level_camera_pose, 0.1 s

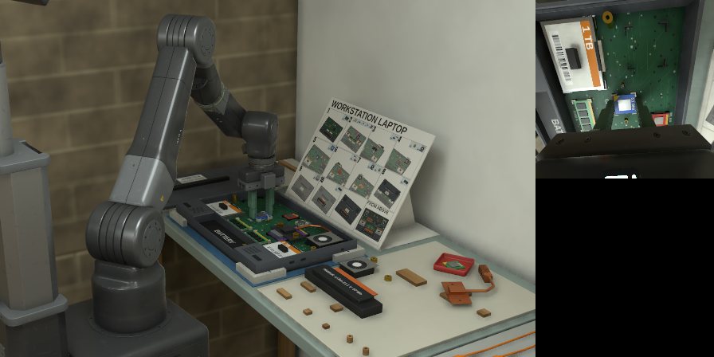R -11 796 1943, 0 100 0, 86 0 51, 37. Base. Camera 827, 0 34 94, 100 -1 0
R497699736500600500586500551037 B500500500

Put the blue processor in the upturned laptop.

R497699736500600500586500551052
